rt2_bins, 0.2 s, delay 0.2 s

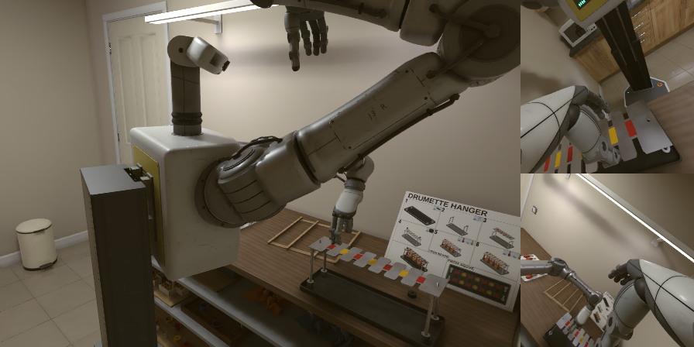R 301 -82 736, 24 15 -96, 80 52 29, 104, tips 8 -18 129, 25 120 131, 6 121 131, -11 121 127. L 555 -4 213, 10 5 -99, 89 45 11, 68, tips 12 -8 134, 26 -95 136, 7 -91 136, -10 -43 71. Base. Camera -197 -713 691, 51 82 -27, 85 -52 2

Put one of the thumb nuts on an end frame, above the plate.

0 128 128 128 128 128 128 0 128 128 128 128 128 128 128 128 128 128 128 128 112 167 124 128 132 141 156 128 123 128 128 131 128 128 129 128 128 128 128 128 128 128
